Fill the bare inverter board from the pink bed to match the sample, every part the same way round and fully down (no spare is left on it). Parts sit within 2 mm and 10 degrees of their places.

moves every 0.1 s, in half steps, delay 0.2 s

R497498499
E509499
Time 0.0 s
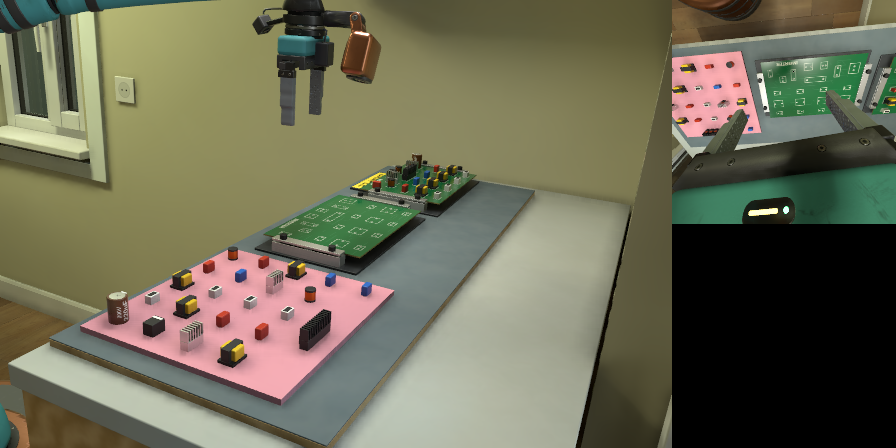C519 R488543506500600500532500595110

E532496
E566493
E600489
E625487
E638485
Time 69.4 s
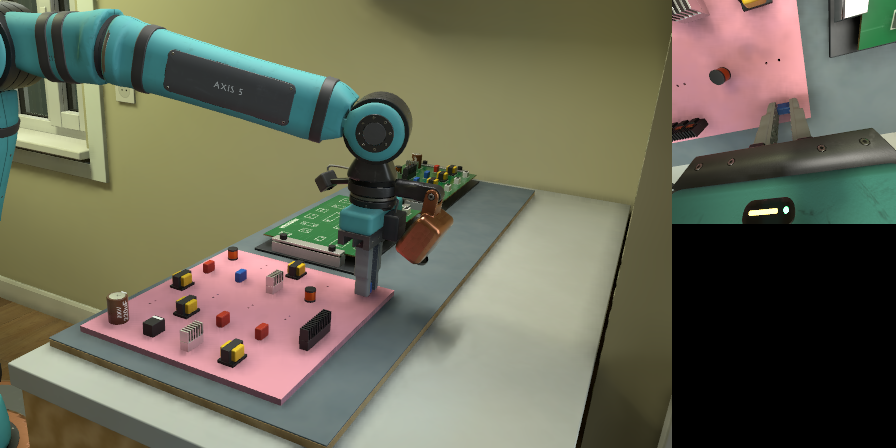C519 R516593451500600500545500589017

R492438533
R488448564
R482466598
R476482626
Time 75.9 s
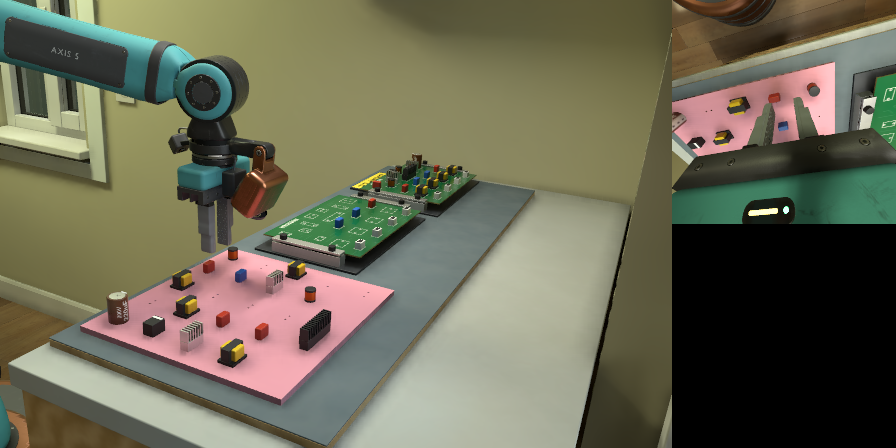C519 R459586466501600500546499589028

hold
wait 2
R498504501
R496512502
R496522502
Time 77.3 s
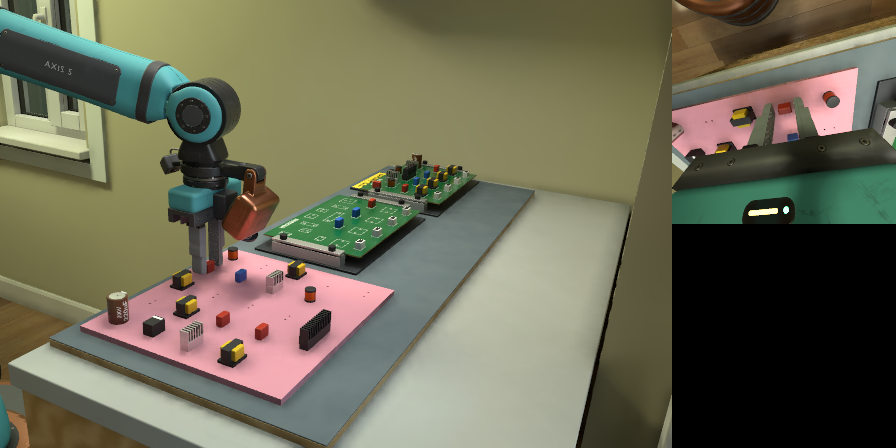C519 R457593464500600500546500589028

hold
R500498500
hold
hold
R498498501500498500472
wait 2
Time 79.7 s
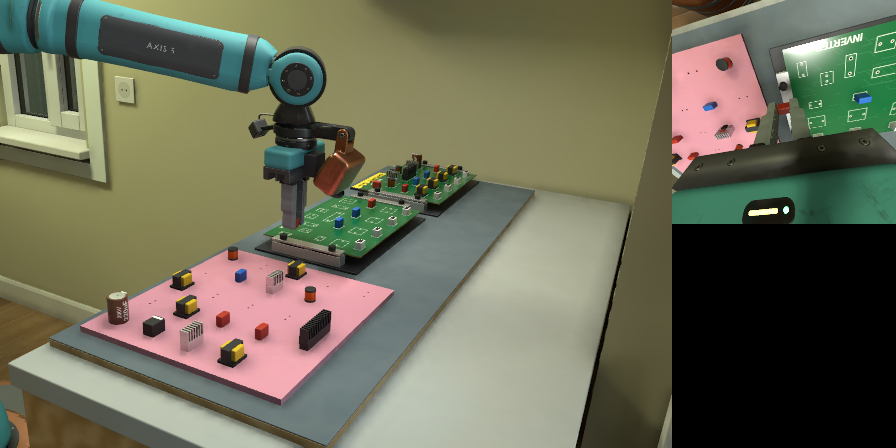C519 R489582487500600499545501589017

R529508521
R511502508502500499500
R502500504
hold
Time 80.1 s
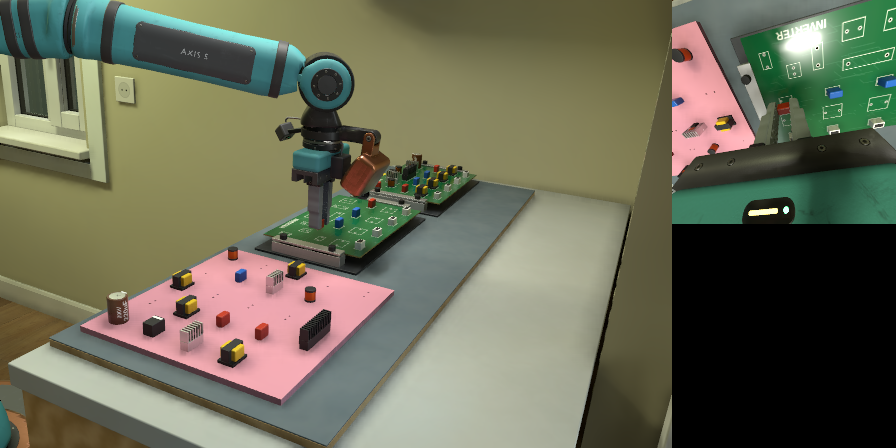C519 R497584493500600499545500589017

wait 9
R496496497
hold
hold
R499500498500502500500
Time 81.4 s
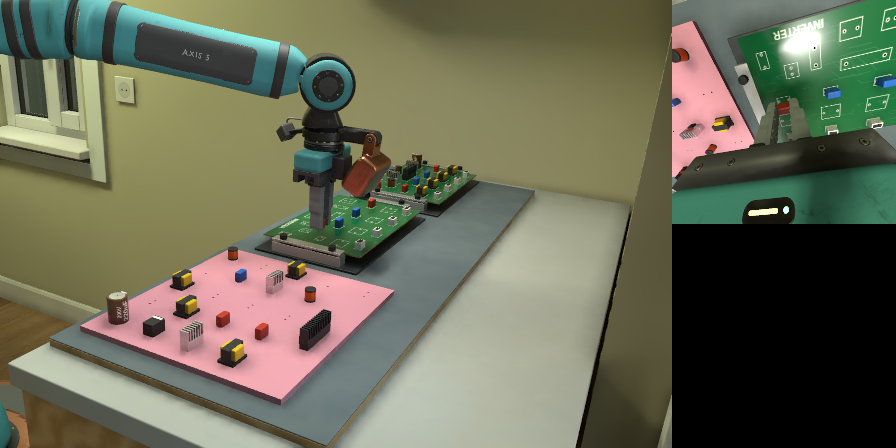C519 R498584494500600500545500589017

R499504498
R499510498
R497512499
R497510499
R497508499
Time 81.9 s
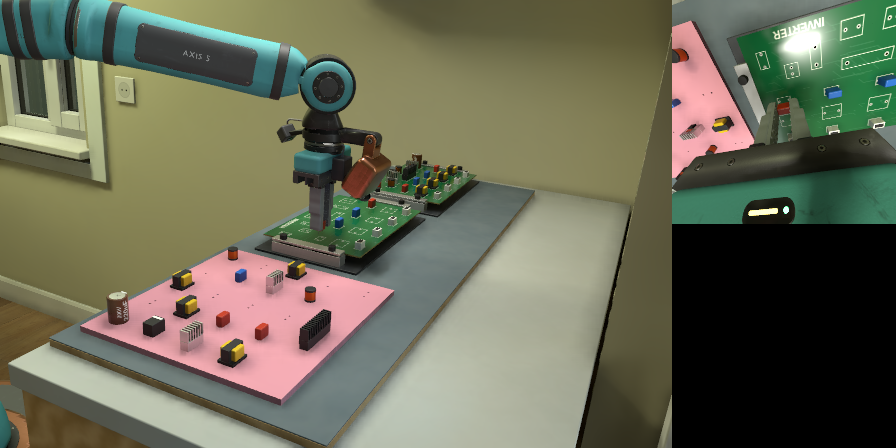C519 R498585494500600500546500589017

R497506499
R497506499
R497508499
R497508499
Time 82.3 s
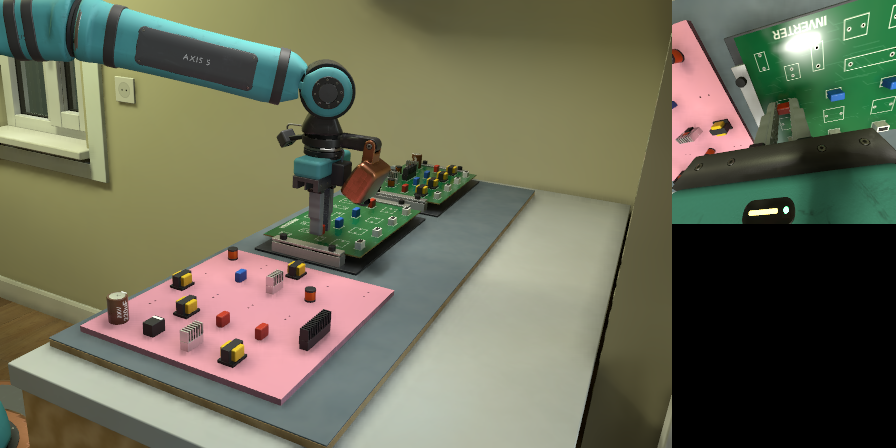C519 R498587494500600500546500589017

R497506499
hold
R497500499
hold
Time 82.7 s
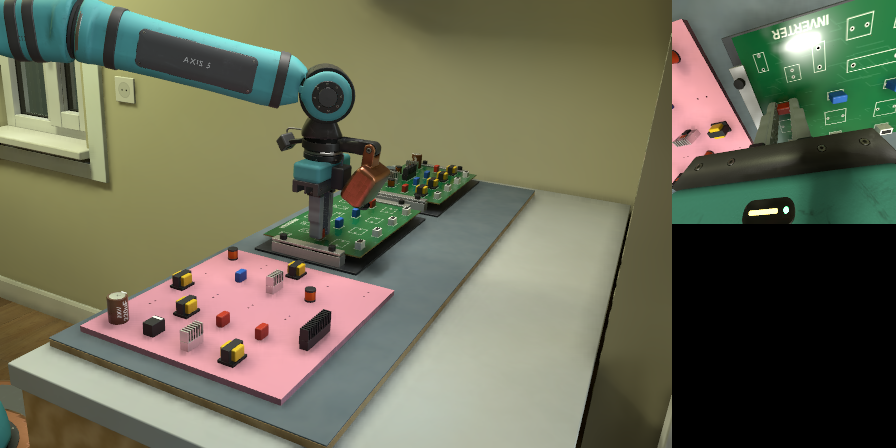C519 R498589494500600500546500589017

hold
R497500499500500500511
hold
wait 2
R497492499
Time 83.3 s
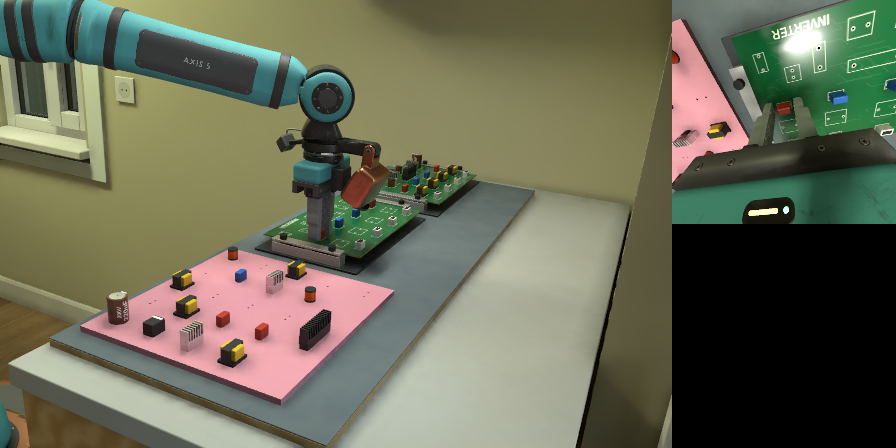C519 R498589494500600500546500589028

R497486499
R496474497
R497464495
R491464482
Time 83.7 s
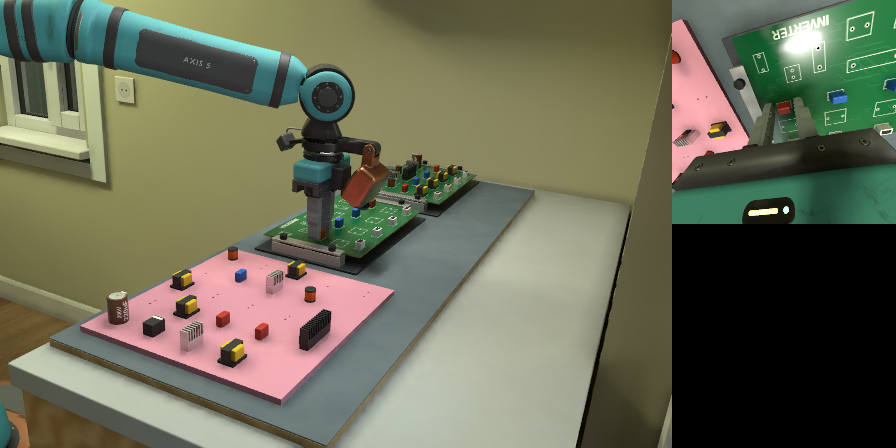C519 R498588494500600500546500589028

R484474463
R471486434
R460492404
R451494382
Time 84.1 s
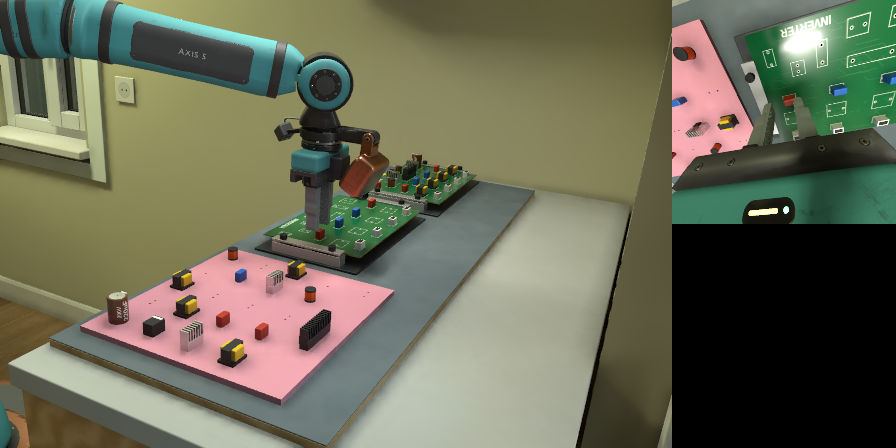C519 R496584491500600500546500589028

R446496368
R443498363
R442498361
R441498359
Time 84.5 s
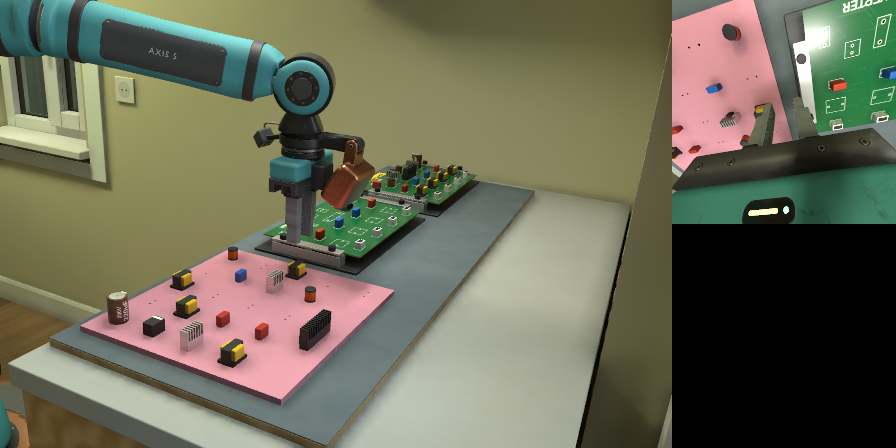C519 R489583473500600500546500589028

R441498359
R440498360
R440500360
R443504367
